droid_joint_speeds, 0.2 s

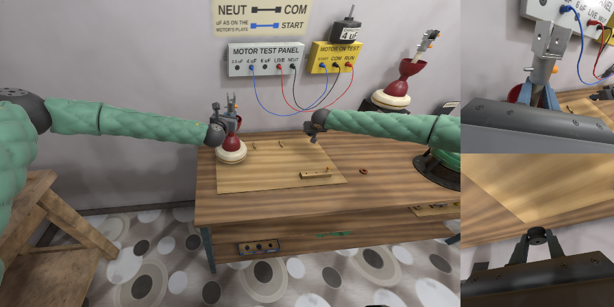R joints 87 62 -106 93 47 -55 64, 907 -544 96, 56 -27 -78, 28 95 -13, 35. L joints 92 28 -111 110 -12 -58 -70, 861 -89 266, 90 -42 -9, -42 -91 0, 21. Torso joints 702. Base. Head -6 41. Camera 148 -13 667, 74 -7 -67, -10 -99 0

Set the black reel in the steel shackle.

[0.10, 0.01, -0.02, 0.28, -0.18, -0.21, -0.24, 1.00, 0.00, 0.00, 0.00, 0.00, 0.00, 0.00, 0.00, 0.90, 0.000, 0.000, 0.000, 0.00, 0.00, 0.00]
